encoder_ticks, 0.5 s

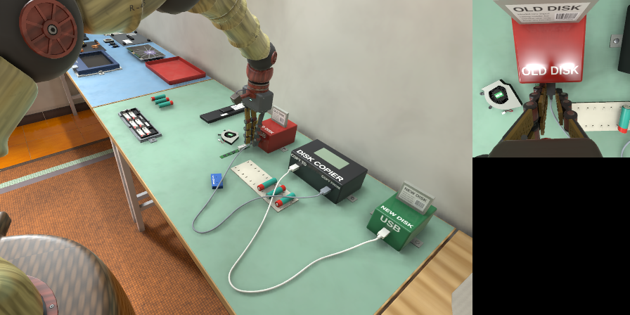R joints -44 56 17 54 0 54 23, 580 535 50, -1 -1 -100, 35 -94 0, 15. Torso joints 252. Base. Camera 277 -204 578, 25 75 -61, 96 -29 3
1547,2681,2237,2663,2053,2666,2314,15,252,0,0,2048

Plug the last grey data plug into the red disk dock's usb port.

1552,2688,2232,2649,2049,2655,2311,8,252,0,0,2048
